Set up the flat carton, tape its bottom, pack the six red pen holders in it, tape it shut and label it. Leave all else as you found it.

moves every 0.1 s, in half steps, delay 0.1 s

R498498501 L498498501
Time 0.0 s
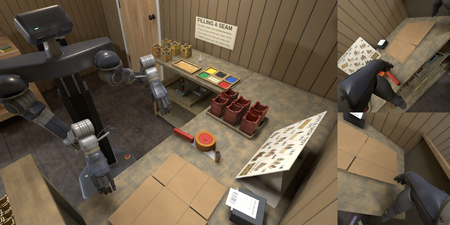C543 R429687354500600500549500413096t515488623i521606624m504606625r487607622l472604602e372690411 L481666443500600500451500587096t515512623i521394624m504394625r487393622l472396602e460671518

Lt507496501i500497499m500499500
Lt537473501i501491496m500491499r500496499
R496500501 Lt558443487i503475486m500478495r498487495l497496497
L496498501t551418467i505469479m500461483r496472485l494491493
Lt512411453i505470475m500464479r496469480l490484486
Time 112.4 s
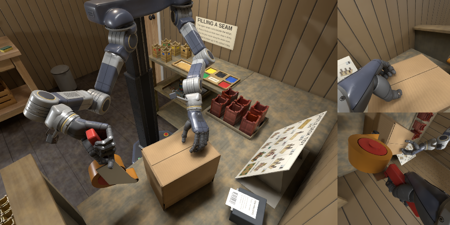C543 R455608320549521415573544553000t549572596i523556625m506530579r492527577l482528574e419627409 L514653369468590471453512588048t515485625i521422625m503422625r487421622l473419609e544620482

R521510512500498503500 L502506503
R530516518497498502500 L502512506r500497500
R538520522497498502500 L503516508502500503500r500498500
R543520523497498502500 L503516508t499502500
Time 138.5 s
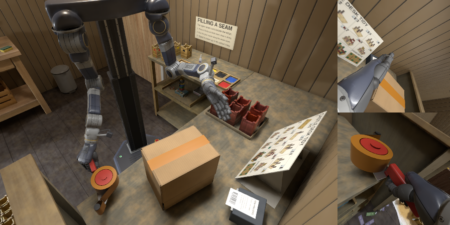C543 R402710375508599485461489409000t551573596i525557625m505530579r491526577l481528574e389653484 L534628399439500421423476560030t556396574i526357597m504347602r482355598l460377585e506653516

R490560490
R494542495
R496528498
R498520501
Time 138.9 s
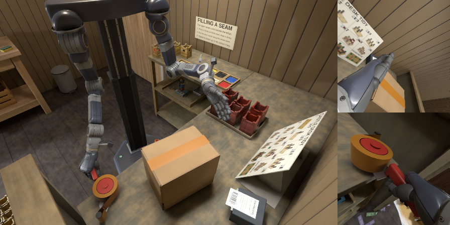C543 R400721374508598484461488409000t551573596i525557625m505530579r491526577l481528574e390654481 L534628399439501421423476560030t556396574i526357597m504347602r482355598l460377585e506653516

R498512501
R498506501
hold
hold
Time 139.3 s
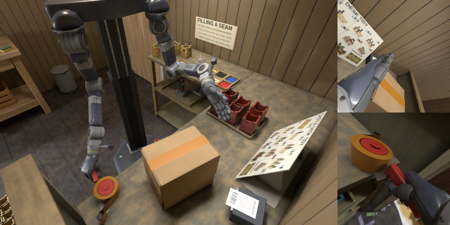C543 R400724374508598484461488409000t551573596i525557625m505530579r491526577l481528574e390654480 L534628399439500421423476560030t556396574i526357597m504347602r482355598l460377585e506653516

hold
R500498503500500500500t498509492i500497499m500500498r500500498l501500498
Rt500500499i500501500m500499500r500499500l500501500
Rt500499501i500502500m500501501r500501500l499501500
Rt501498501i501503500m500502501r499502501l499501501
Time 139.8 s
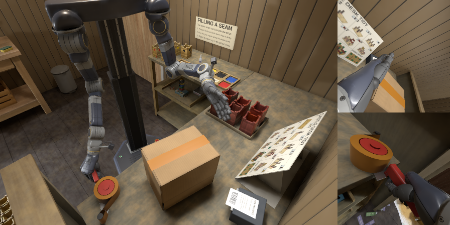C543 R400723373507598484461488409000t550571597i525558625m505530581r491527578l480529576e390654480 L534628399439500421423476560030t556396574i526357597m504347602r482355598l460377585e506653516

Rt501498501i501504500m500503501l499501500
Rt496483513i501510500m500510516r498511516l497512517
Rt486458524i499519500m499532535r497537536l494534531
Rt471436525i496532499m499551538r497555538l492553531
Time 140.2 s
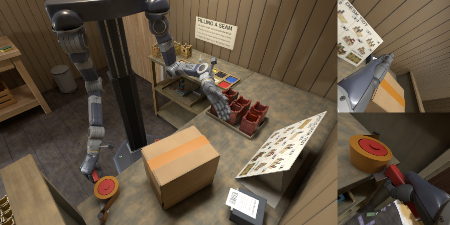C543 R400723374508598484461488409000t547555610i526568625m505541598r489538596l477540594e390654480 L534628399439500421423476560030t556396574i526357597m504347602r482355598l460377585e506653516

Rt478449517i498529500m499547526r498552525l494551515
Rt485461505i497527499m500536511r500538511l500537498
Rt489475498m500521503r500526502l502520493
Rt491483497i498507499m500519501r500516500l502513495
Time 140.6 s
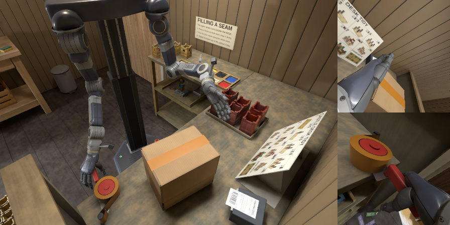C543 R400723374508598484461488409086t523498626i522604625m504593626r488597623l473592608e390654480 L534628399439500421423476560030t556396574i526357597m504347602r482355598l460377585e506653516

Ri499502500r500510498
R500496500t496496499m500508500l499506497
R500490500l499505497
R500482500
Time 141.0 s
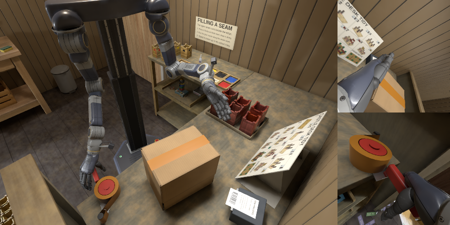C543 R400723374508598484461488409096t516488623i521606624m504606626r488606622l472602603e390654480 L534628399439500421423476560030t556396574i526357597m504347602r482355598l460377585e506653516

R500472503
R501462504l500500501
R502450506
R502438510l500500501
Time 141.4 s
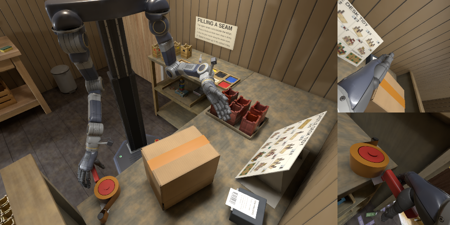C543 R401715374508598484461488409096t515488623i521606624m504606626r488606622l472604603e389653482 L534628399439500421423476560030t556396574i526357597m504347602r482355598l460377585e506653516

R508426514l500501499
R509420516
R509422516l500501500
R506436513l500499501
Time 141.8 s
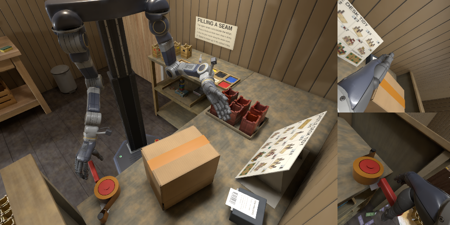C543 R402698377508598484461488409096t515488623i521606624m504606626r488606622l472604602e388652486 L534628399439500421423476560030t556396574i526357597m504347602r482355598l460377585e506653516

R504454509
R502472506l500501500
hold
hold
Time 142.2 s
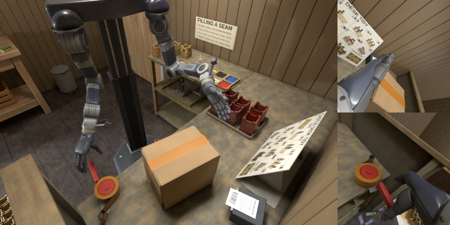C543 R403691378508598484461488409096t515488623i521606624m504606626r488606622l472603603e388652487 L534628399439500421423476560030t556396574i526357597m504347602r482355598l460377585e506653516

R498500501
hold
Rl500501499
R497500500
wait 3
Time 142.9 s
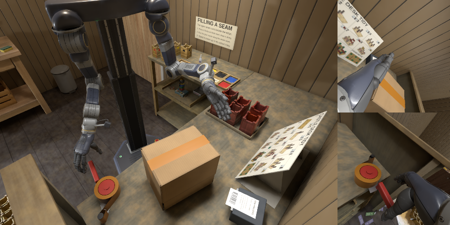C543 R403691378508598484461488409096t515488623i521606624m504606626r488606622l473601604e388652487 L534628399439500421423476560030t556396574i526357597m504347602r482355598l460377585e506653516

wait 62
Rt501500500i500501500
Rt524515503i501509496m500505499r500502500
Rt552545494i503522488m500515497r499510497l497506497
Rt559574475i504529481m500529491r497521491l494509494
Rt531590456i505531476m500535484r496525486l491515489
Rt492577456i503520482m500530482r496526481l490517484
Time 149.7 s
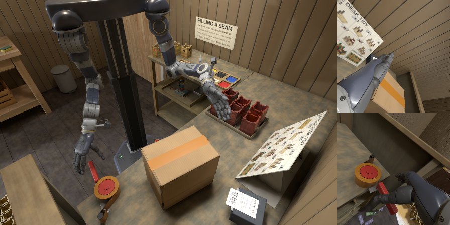C543 R403691378508598484461488409072t575541612i524628612m504628621r486621616l469606601e388652487 L534628399439500421423476560030t556396574i526357597m504347602r482355598l460377585e506653516

Ri502510489m500516488l492514486
Ri500503496m500509491r498511490
Rt492506497r499505495
R503496500499498498500t496503499
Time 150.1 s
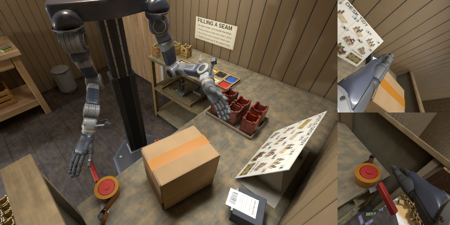C543 R403691378508598484461488409030t558602575i527643598m504652604r482644599l461620589e388652487 L534628399439500421423476560030t556396574i526357597m504347602r482355598l460377585e506653516

R513488498499498491500i500501499 L497500500
R525476494500496483500 L495502496
R541462489501494473500 L491506494
R556454485501494463500 L491508491
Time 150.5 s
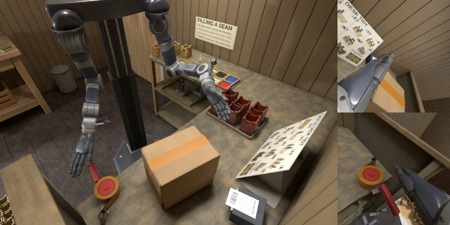C543 R408687377517597484463491408030t556604575i527644597m504653602r482645597l460620589e388653484 L533628398439500421423476560030t556396574i526357597m504347602r482355598l460377585e506653516

R563448482502492457500 L490508490
R568444482501492456500 L490508490
R569444481500492454500 L490510490
R571444482501490453500 L490510490
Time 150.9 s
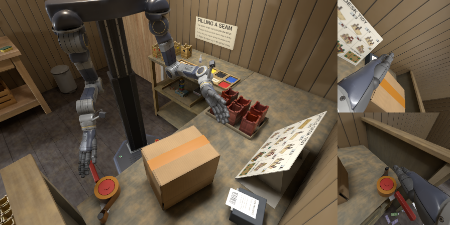C543 R424676373548587487467504406030t555604575i527644597m504653602r482645597l460620589e390655477 L531630395439500421423476560030t556396574i526357597m504347602r482355598l460377585e505653515

R571444482501490453500 L489508491
R571446482501492453500 L489508491498498501500
R572446481501492453500 L490508490
R572446481500492454500 L489508488
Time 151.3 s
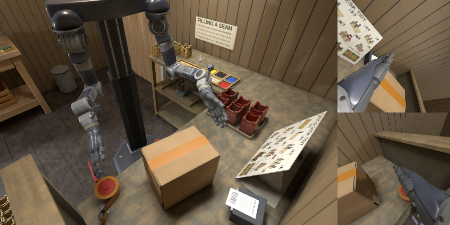C543 R441663369576565492477515404030t555604575i527644597m504653602r482645597l460620589e391656469 L529633393439500421423476559030t556396574i526357597m504347602r482355598l460377585e505654514

R572446481498492452500 L489510488
R572448481501492453500 L490510490
R574448480501492453500 L490508490
R572448481500492454500 L489508491
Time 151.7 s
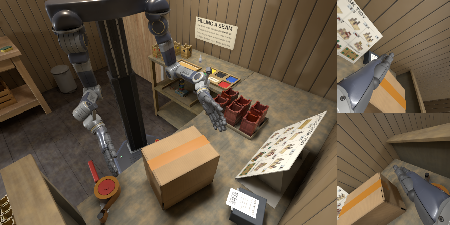C543 R458650365594535498490522403030t555604575i527644597m504653602r482645597l460620589e392656461 L528635390439500421423476559030t556396574i526357597m504347602r482355598l460377585e505654513

R567452485500492458500 L491508491
R560458488501494463500 L491506491
R546468490499496471500 L492504496497500500500
R530478494499498481500 L494504499
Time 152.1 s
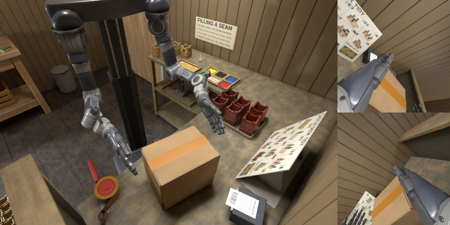C543 R473639361600505504503523403030t555604575i527644597m504653602r482645597l460620589e393656454 L526637387439499421423477559030t556396574i526357597m504347602r482355598l460377585e505654513

R512488499500498490500 L497502500500500500500
R501496502
hold
hold
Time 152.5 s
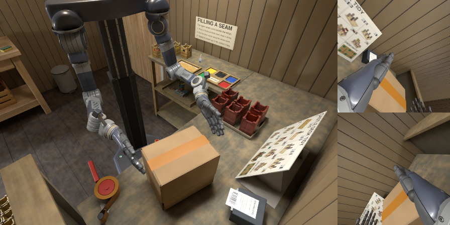C543 R476637361600499505506523403030t555604575i527644597m504653602r482645597l460620589e394656453 L526637387439499421423477559030t556396574i526357597m504347602r482355598l460377585e506654513

hold
R498508501e498510497 L500508503e506508501
R500522503e498524497 L498522504e506522501
R500536503e499536498 L500534503e504536499
R498546501e500542500 L498544501e502540499
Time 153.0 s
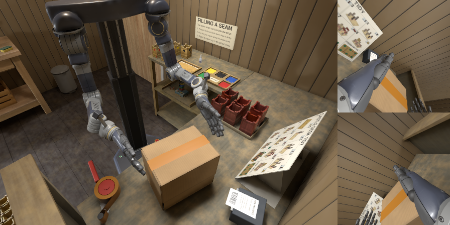C543 R476641361600499505506523403030t555604575i527644597m504653602r482645597l460620589e393660453 L526641387439499421423477559030t556396574i526357597m504347602r482355598l460377585e506658513

R498552501e501542502 L498550501e499542498
R497548502e501542502 L498548501e499542498
R497540502e500542500 L498542501e502542499
R500538503e500542497 L500538503e503540500
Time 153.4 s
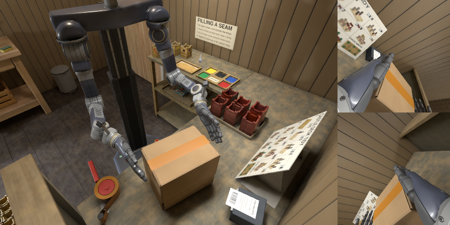C543 R475652361600499505505523403030t555604575i527644597m504653602r482645597l460620589e393670454 L526652387439499421423477559030t556396574i526357597m504347602r482355598l460377585e505668513

R500538503e500540497 L500536503e503540500
R498540501e499540498 L500540503e503540500
R498540501e499540498 L498540501e502540499
R498538501e500540497 L498538501e502540499
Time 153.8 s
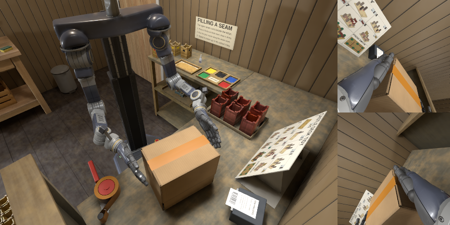C543 R476661361600499505506523403030t555604575i527644597m504653602r482645597l460620589e393679454 L526661387439499421423477559030t556396574i526357597m504347602r482355598l460377585e505676513

R498536501e500540497 L497538502e503540500
R498534501e500540497 L500536503e504540499
R498526501e502540496 L500528503e509538499
R500514503e502526496 L498514501e509524499
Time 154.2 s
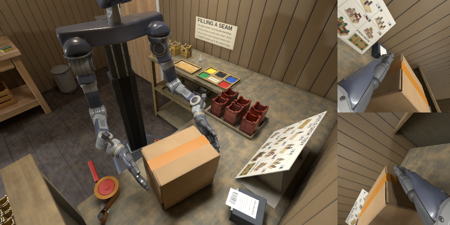C543 R475669361600499505505523403030t555604575i527644597m504653602r482645597l460620589e393687453 L526669387439499421423477559030t556396574i526357597m504347602r482355598l460377585e506685513

hold
hold
hold
hold
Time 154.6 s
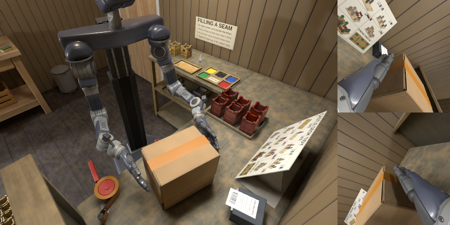C543 R476670361600499505506523403030t555604575i527644597m504653602r482645597l460620589e394689453 L526670387439499421423477559030t556396574i526357597m504347602r482355598l460377585e506686513

hold
R501500502 L496498501
R505498504 L492498499
R510498508 L487500495
R511498509 L484500494
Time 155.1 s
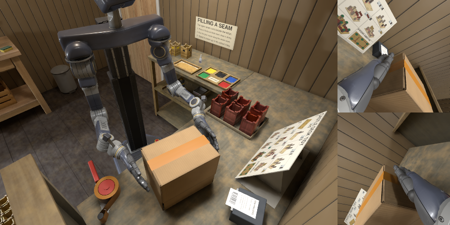C543 R477670361600499505506523403030t555604575i527644597m504653602r482645597l460620589e394689453 L525670386439499421423477559030t556396574i526357597m504347602r482355598l460377585e506686513

R514500510 L480500492
R515500511 L477498492
R517500510500502500500 L480498492
R516498509 L480498492
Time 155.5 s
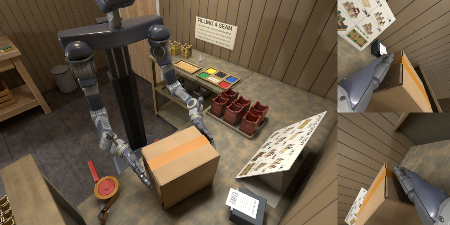C543 R480670363600499505505523403030t555604575i527644597m504653602r482645597l460620589e394689453 L521670384439499421423477559030t556396574i526357597m504347602r482355598l460377585e505687512

R514498510 L483498493
R511496509 L484498494
R511490509501498502500l500502497 L485492496501502502500l500501501
R510484508504498502500l500502498 L487484495504502502500
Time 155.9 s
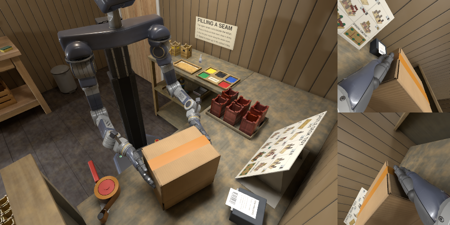C543 R482670364600500504504523403030t555604575i527644597m504653602r482645597l460622586e394689453 L518670383440499420422477559030t556396574i526357597m504346601r482353595l460376583e505687511

R509474506508498501500l500501498 L488474496508502504500r500503503
R507466507512496504500l500500499 L489466498510504508500m500502502
R506460505520496508500r500498503l500500499 L489462498518504512500r500503504l500502503
R508460504527496510500m500498502r500497503l500499500 L489462498526504516500
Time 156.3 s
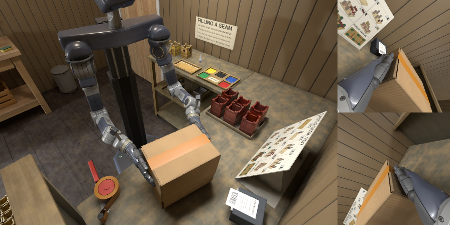C543 R483665364600504504502530405030t555604575i527644597m504655600r482647595l460624584e396688449 L518664382440503420423470556030t556396574i526357597m504346601r482353595l460375583e509685507

R508462501532496514500l500500499 L490462497530502518500m500502503r500504505l500503504
R508466501536496516500m501498503r500496504l500499500 L492464496534502520500m500503503r500504504
R508470501538496515500l500500498 L493470493535502522500m500503503e575454450
R509474499538496515500l500500498 L493474493535504522500r500505505l500503504
